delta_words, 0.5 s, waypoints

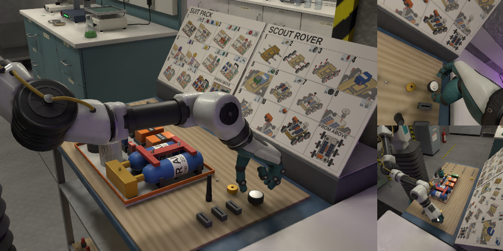R 151 491 759, 0 100 0, 95 0 31, 47, tips 15 16 124, 24 77 125, 7 78 126, -10 40 66, -22 39 59. Base. Camera 535, 0 42 91, 100 0 0

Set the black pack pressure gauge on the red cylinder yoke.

R down 30 away 1 open 1t500499500i500500500m500500500r500500500l500500500 B500500500
